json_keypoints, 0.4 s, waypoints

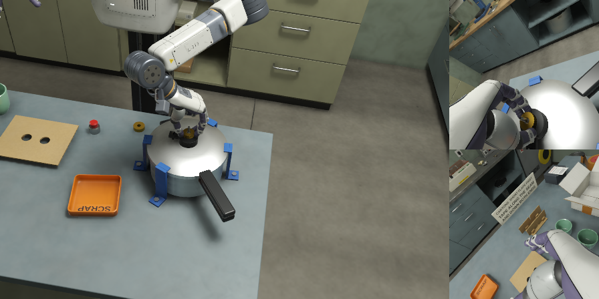R 482 -177 1155, 57 59 -58, 50 -80 -33, 96, tips 15 -12 123, 21 106 124, 4 106 125, -13 107 122, -28 104 102. L 577 278 954, 0 0 -100, 43 -90 0, 22, tips 15 -28 124, 23 -65 125, 7 -64 125, -10 -43 56, -22 -42 51. Camera 1412 414 1777, -69 -3 -72, -14 99 9
{"right": {"points": [414.0, -247.5, 1224.1, 453.3, -130.3, 1174.3, 510.8, -223.4, 1135.7], "thumb": [14.9, -12.0, 123.1], "index": [21.1, 105.6, 124.2], "middle": [3.9, 106.3, 125.3], "ring": [-12.5, 106.7, 121.6], "little": [-28.1, 104.4, 102.2]}, "left": {"points": [576.9, 278.0, 1074.4, 586.3, 258.8, 954.5, 568.3, 296.3, 954.3], "thumb": [15.2, -27.9, 124.0], "index": [23.5, -65.1, 125.3], "middle": [6.5, -64.1, 125.1], "ring": [-9.8, -43.4, 55.6], "little": [-22.1, -41.7, 50.5]}}

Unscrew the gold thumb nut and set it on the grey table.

{"right": {"points": [414.6, -246.9, 1223.8, 454.0, -129.7, 1173.9, 511.4, -222.9, 1135.3]}, "left": {"points": [578.6, 278.6, 1074.3, 579.7, 255.2, 954.4, 577.9, 301.4, 954.2], "thumb": [15.6, -24.5, 124.1], "index": [23.1, -68.3, 125.4], "middle": [7.0, -67.1, 125.2], "ring": [-9.9, -43.6, 55.6], "little": [-21.4, -40.9, 51.0]}}
